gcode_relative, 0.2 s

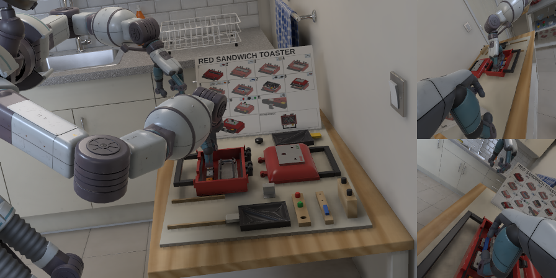R 636 17 53, 0 2 -100, 0 100 2, 22, tips 24 28 134, 25 86 136, 9 56 79. L 515 314 178, 0 0 -100, -75 66 0, 28, tips 24 -25 134, 24 -92 136, 9 -54 92. Base. Camera 740 -1639 754, -6 93 -35, 99 2 -11

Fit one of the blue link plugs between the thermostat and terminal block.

T1 G91 G1 X0.9 Y-0.4 Z-3.0 A0.5 B2.0 C-0.7 S6.9
